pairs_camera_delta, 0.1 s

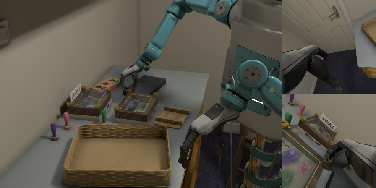R -54 -23 1676, 1 91 42, -96 -11 25, 20, tips 15 30 124, 25 65 126, 6 66 125. L 153 147 849, 1 91 42, 90 -18 39, 96, tips 15 12 123, 21 -106 124, 4 -106 125. Base. Camera 1547, -1 -91 -42

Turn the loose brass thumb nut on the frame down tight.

R: position x=-2 y=+0 z=+0 rotation rx=-0.4 ry=+9.5 rz=+4.5 grip=-15 thumb thumb_x=+1 thumb_y=+7 thumb_z=-2 index index_x=-1 index_y=-6 index_z=-1 middle middle_x=+0 middle_y=-3 middle_z=-1 | L: position x=+0 y=+0 z=+0 | base forward=+0 left=+0 turn_left=+0.0
